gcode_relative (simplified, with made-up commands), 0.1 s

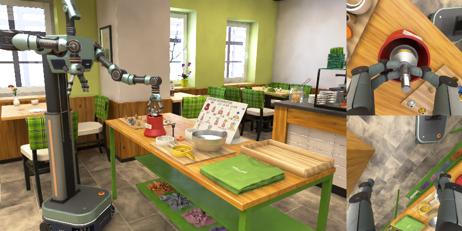R 393 -431 387, 0 0 -100, 0 100 0, 126, tips 0 -75 146, 12 74 147, -12 74 147. L 629 129 168, -3 -2 -100, -99 13 3, 16, tips 0 18 130, 12 -15 131, -12 -15 131. Base. Camera 1304 -1661 562, -28 94 -21, 96 29 0

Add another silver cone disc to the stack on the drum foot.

T2 G91 G1 X0.0 Y0.0 Z-3.9 A0.0 B0.0 C0.0 S1.4
